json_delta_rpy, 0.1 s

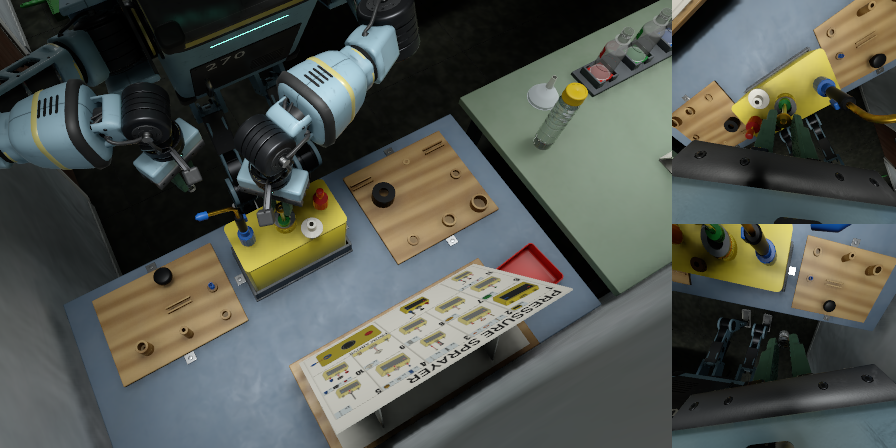R 363 -239 321, -1 1 -100, 41 -91 -2, 16. L 490 -109 302, 0 0 -100, -71 -70 0, 21. Base. Camera 895 -215 1141, -35 20 -92, 49 87 0

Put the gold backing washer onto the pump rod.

{"right": {"grip": 0.12}, "left": {"position": {"x": -0.3, "y": -0.3, "z": -2.2}, "grip": 0.15}}
